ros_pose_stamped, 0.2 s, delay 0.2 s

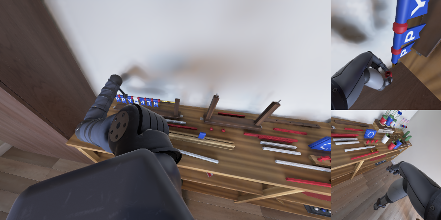R 511 -200 1177, 0 0 -100, 100 0 0, 96, tips 15 -12 123, 21 106 124, 4 106 125, -13 107 122, -28 104 102. L -96 836 1001, -79 28 -55, -48 -83 27, 8, tips 16 -30 124, 16 -61 125, 7 -45 63, -10 -43 55, -22 -41 51. Base. Head 70 46. Camera 77 76 1488, 24 65 -72, 94 -34 0
right_pose: {position: {x: 0.5107, y: -0.2003, z: 1.1770}, orientation: {x: -0.707, y: -0.707, z: 0.000, w: 0.000}}
right_gripper: {position: 0.0960}
right_thumb: {thumb_x: 0.0150, thumb_y: -0.0120, thumb_z: 0.1231}
right_index: {index_x: 0.0211, index_y: 0.1056, index_z: 0.1242}
right_middle: {middle_x: 0.0040, middle_y: 0.1063, middle_z: 0.1253}
right_ring: {ring_x: -0.0125, ring_y: 0.1067, ring_z: 0.1216}
right_little: {little_x: -0.0281, little_y: 0.1044, little_z: 0.1022}
left_pose: {position: {x: -0.0961, y: 0.8363, z: 1.0012}, orientation: {x: -0.833, y: 0.288, z: 0.473, w: 0.002}}
left_gripper: {position: 0.0081}
left_thumb: {thumb_x: 0.0162, thumb_y: -0.0299, thumb_z: 0.1238}
left_index: {index_x: 0.0156, index_y: -0.0615, index_z: 0.1254}
left_middle: {middle_x: 0.0065, middle_y: -0.0445, middle_z: 0.0628}
left_ring: {ring_x: -0.0104, ring_y: -0.0430, ring_z: 0.0554}
left_little: {little_x: -0.0222, little_y: -0.0415, little_z: 0.0506}
base: {forward: 0.0000, left: 0.0000, turn_left: 0.000}
head: {pan: 1.222, tilt: 0.801}

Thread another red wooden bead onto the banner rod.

right_pose: {position: {x: 0.5110, y: -0.2006, z: 1.1768}, orientation: {x: -0.707, y: -0.707, z: 0.000, w: 0.000}}
left_pose: {position: {x: -0.1094, y: 0.8496, z: 0.9799}, orientation: {x: -0.825, y: 0.287, z: 0.488, w: 0.011}}
left_gripper: {position: 0.0000}
left_thumb: {thumb_x: 0.0170, thumb_y: -0.0470, thumb_z: 0.1181}
left_index: {index_x: 0.0180, index_y: -0.0449, index_z: 0.1194}
left_middle: {middle_x: 0.0065, middle_y: -0.0446, middle_z: 0.0627}
left_ring: {ring_x: -0.0106, ring_y: -0.0432, ring_z: 0.0553}
left_little: {little_x: -0.0219, little_y: -0.0415, little_z: 0.0505}
head: {pan: 1.220, tilt: 0.800}
